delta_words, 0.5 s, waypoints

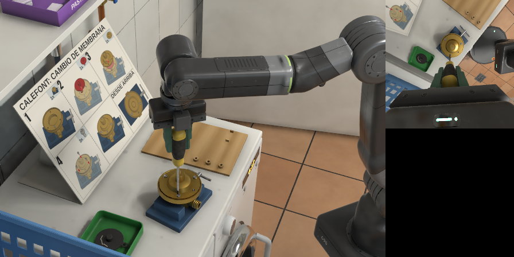R -20 909 985, 0 100 0, 96 0 28, 29. Camera 1152, 1 66 75, 100 -1 0

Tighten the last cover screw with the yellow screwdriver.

R right 1 down 6 cw 7 close 9
